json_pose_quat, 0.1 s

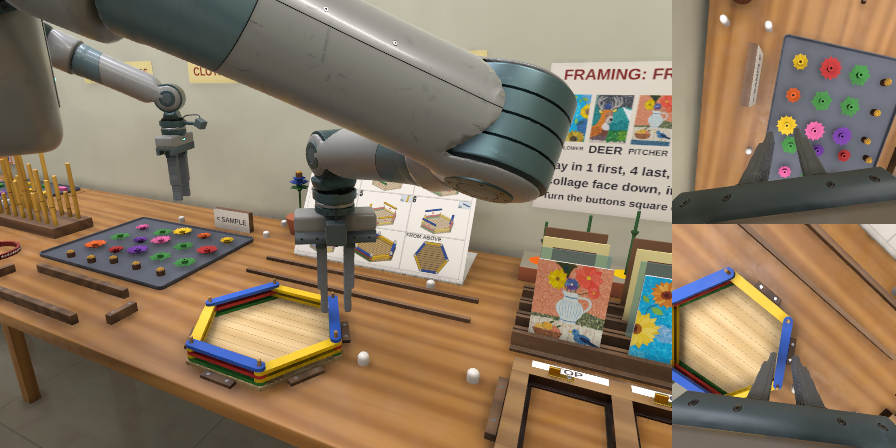R 470 -147 63, 0 0 -100, 82 -58 0, 28. L 461 533 122, 0 0 -100, -72 -69 0, 36. Base. Camera 50 -682 440, 59 74 -32, 78 -62 -1
{"right": {"position": [0.470, -0.147, 0.063], "rotation": [0.000, -0.888, -0.459, 0.001], "gripper": 0.028}, "left": {"position": [0.461, 0.533, 0.122], "rotation": [0.001, 0.920, -0.391, -0.002], "gripper": 0.036}, "base": [0.000, 0.000, 0.000]}

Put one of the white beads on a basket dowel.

{"right": {"position": [0.473, -0.197, 0.072], "rotation": [0.000, -0.859, -0.513, 0.002]}, "left": {"position": [0.461, 0.532, 0.122]}}
